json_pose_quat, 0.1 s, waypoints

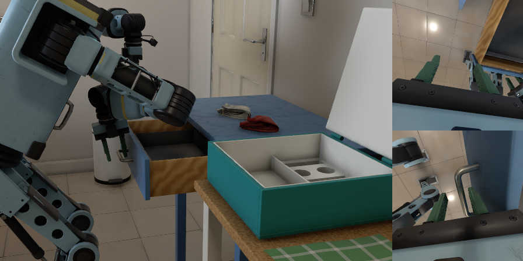R 229 2 50, 18 0 -98, 98 -2 18, 43. L 350 330 253, -1 0 -100, -1 -100 0, 70. Base. Camera 38 -1456 559, 29 92 -28, 95 -30 1
{"right": {"position": [0.229, 0.002, 0.050], "rotation": [0.062, 0.710, 0.699, 0.063], "gripper": 0.043}, "left": {"position": [0.350, 0.330, 0.253], "rotation": [0.002, 1.000, -0.003, -0.004], "gripper": 0.070}, "base": [0.000, 0.000, 0.000]}

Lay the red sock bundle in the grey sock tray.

{"right": {"position": [0.219, 0.003, 0.093], "rotation": [0.066, 0.710, 0.697, 0.069], "gripper": 0.054}, "left": {"position": [0.359, 0.323, 0.252], "rotation": [0.003, 1.000, -0.004, -0.006], "gripper": 0.103}, "base": [-0.001, 0.000, 0.000]}
